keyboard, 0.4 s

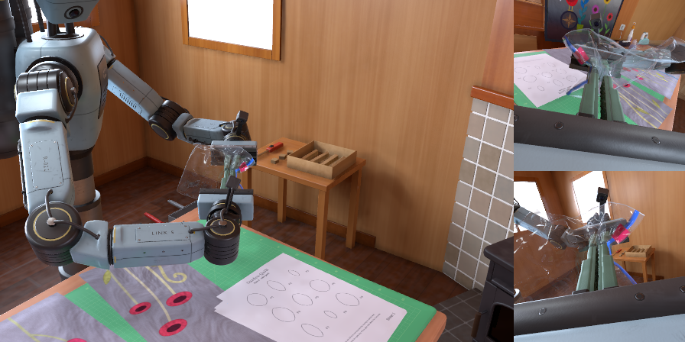R -56 503 1068, 3 -18 98, 100 -1 -3, 2. L -56 503 1107, -4 0 -100, -100 1 4, 5. Camera 661, 0 42 91, 100 -1 0

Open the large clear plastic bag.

R> x2 L> w1 x5
